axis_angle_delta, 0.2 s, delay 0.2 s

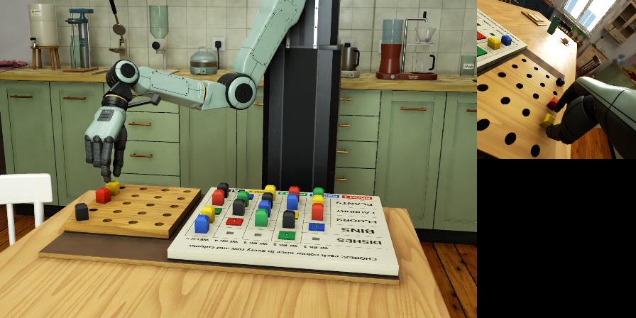R 573 -377 90, 1 0 -100, 100 1 1, 18, tips 19 30 149, 20 82 150, 8 52 89, -13 48 79. Camera 1775 248 463, -94 -23 -25, -24 97 1

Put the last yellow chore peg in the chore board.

position: 0.1 0.0 -2.4; rotation: -0.86 0.48 -0.16 0.1; gripper: 1.8; thumb: 0.0 0.0 0.0; index: 0.0 0.0 0.0; middle: 0.0 0.0 0.0; ring: 0.0 0.0 0.0
